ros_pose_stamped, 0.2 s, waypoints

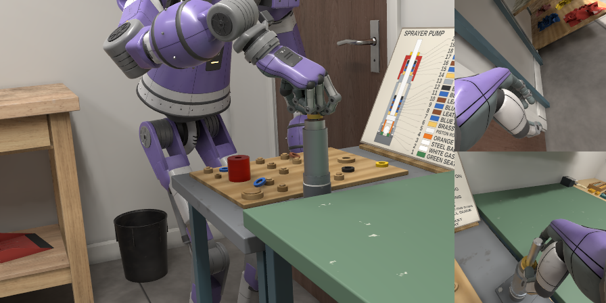R 650 -247 940, -7 33 -94, 98 19 0, 11, tips 17 28 107, 18 64 108, 6 45 63, -10 43 56. L 197 277 435, 0 0 -100, -100 1 0, 34, tips 15 -22 124, 21 -72 125, 4 -71 126, -12 -72 122. Base. Camera 1365 -990 1121, -78 59 -22, 62 78 -7
right_pose: {position: {x: 0.6497, y: -0.2467, z: 0.9404}, orientation: {x: -0.626, y: -0.761, z: -0.109, w: 0.133}}
right_gripper: {position: 0.0115}
right_thumb: {thumb_x: 0.0167, thumb_y: 0.0279, thumb_z: 0.1071}
right_index: {index_x: 0.0175, index_y: 0.0640, index_z: 0.1084}
right_middle: {middle_x: 0.0063, middle_y: 0.0447, middle_z: 0.0626}
right_ring: {ring_x: -0.0099, ring_y: 0.0430, ring_z: 0.0557}
left_pose: {position: {x: 0.1970, y: 0.2765, z: 0.4346}, orientation: {x: -0.705, y: 0.709, z: 0.001, w: 0.000}}
left_gripper: {position: 0.0342}
left_thumb: {thumb_x: 0.0152, thumb_y: -0.0223, thumb_z: 0.1244}
left_index: {index_x: 0.0210, index_y: -0.0718, index_z: 0.1253}
left_middle: {middle_x: 0.0041, middle_y: -0.0714, middle_z: 0.1256}
left_ring: {ring_x: -0.0124, ring_y: -0.0721, ring_z: 0.1216}
base: {forward: 0.0000, left: 0.0000, turn_left: 0.000}

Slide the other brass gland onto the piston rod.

right_pose: {position: {x: 0.6497, y: -0.2467, z: 0.9385}, orientation: {x: -0.626, y: -0.761, z: -0.109, w: 0.133}}
right_gripper: {position: 0.0128}
right_thumb: {thumb_x: 0.0168, thumb_y: 0.0264, thumb_z: 0.1071}
right_index: {index_x: 0.0175, index_y: 0.0649, index_z: 0.1084}
right_middle: {middle_x: 0.0063, middle_y: 0.0450, middle_z: 0.0633}
right_ring: {ring_x: -0.0098, ring_y: 0.0422, ring_z: 0.0564}
left_pose: {position: {x: 0.1971, y: 0.2764, z: 0.4346}, orientation: {x: -0.705, y: 0.709, z: 0.000, w: 0.000}}
left_gripper: {position: 0.0344}
left_thumb: {thumb_x: 0.0148, thumb_y: -0.0225, thumb_z: 0.1249}
left_index: {index_x: 0.0209, index_y: -0.0712, index_z: 0.1254}
left_middle: {middle_x: 0.0041, middle_y: -0.0715, middle_z: 0.1256}
left_ring: {ring_x: -0.0125, ring_y: -0.0725, ring_z: 0.1217}
base: {forward: -0.0001, left: -0.0001, turn_left: 0.000}
